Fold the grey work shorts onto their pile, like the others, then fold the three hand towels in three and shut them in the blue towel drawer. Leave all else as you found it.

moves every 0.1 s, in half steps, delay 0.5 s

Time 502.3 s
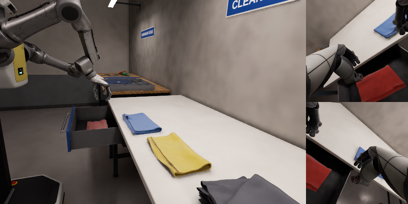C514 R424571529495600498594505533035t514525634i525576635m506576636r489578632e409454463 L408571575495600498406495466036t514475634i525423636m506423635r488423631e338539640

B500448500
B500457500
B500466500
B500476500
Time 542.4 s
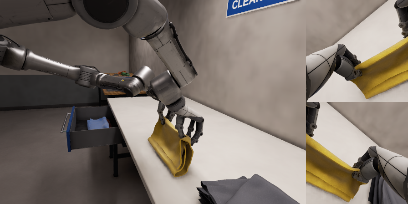C514 R534575406500600500594500534003t516535634i526555636m504554636r488552631e478475334 L518575452500600499406500467004t516466635i528446635m510444638r488447632e416532487

R438460478498500504500t504532487 L438460478t504465486
R434472478497500506500t504532487 L436470478499500506500t504465486
R434486476497500506500t504532487 L436486478497500506500t504465486
R436494476497500506500t504532487 L438494478497500506500t504465486e487500513
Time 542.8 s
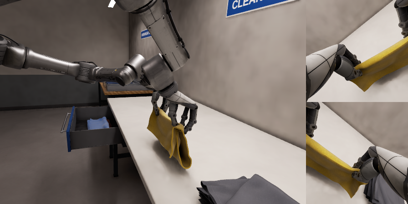C514 R527563404500600500594500533003t516535634i526555636m504554636r488552631e475464329 L511563449500600499406500467004t516466635i528446635m510444638r488447632e414527492

R434500476497500506500t504532487 L436502476499500508500t504465486e487500513
R432502478497498506500t504532487 L432502476499500508500t504465486
R436502478497498506500t504532487 L434502478t504465486
R442504481497500506500t504532487e492488499 L442504481497500506500t504465486
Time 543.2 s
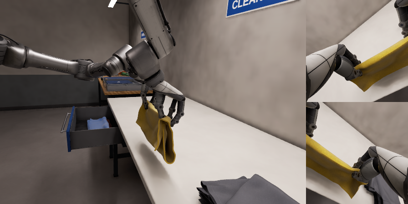C514 R514556399498600499594503533003t516535634i526555636m504554636r488552631e471453324 L498556445498600499406497467004t516466635i528446635m510444638r488447632e411524496

R455504484t504532487 L457504484t504465486
R471504489t504532487 L473504490t504465486
R486502495498500502500t504532487 L485502493t504465486
R494500497t504532487 Lt504465486
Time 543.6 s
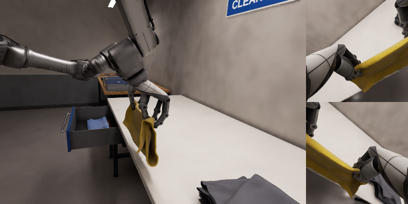C514 R501556394494600498594506534003t516535634i526555636m504554636r488552631e468448321 L485556440495600498406494467004t516466635i528446635m510444638r488447632e408525499

Rt504532487 Lt504465486
Rt504532487 Lt504465486
Rt504532487 L498498500t504465486
Rt504532487 Lt504465486
